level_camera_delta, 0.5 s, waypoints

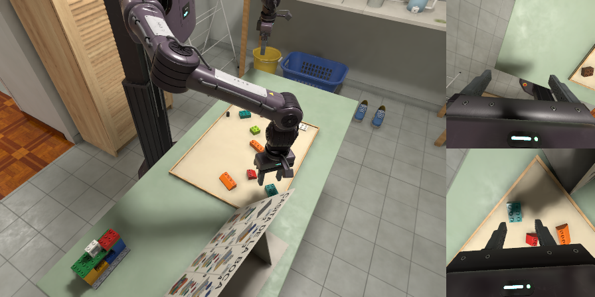R 160 713 520, -1 100 1, -96 0 -29, 54. L 203 617 1228, 0 100 0, -22 0 -97, 110. Base. Camera 795, 1 74 68, 100 -1 0

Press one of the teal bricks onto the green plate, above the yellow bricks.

R516522496499500500500 L500501500500500500500 B500500500
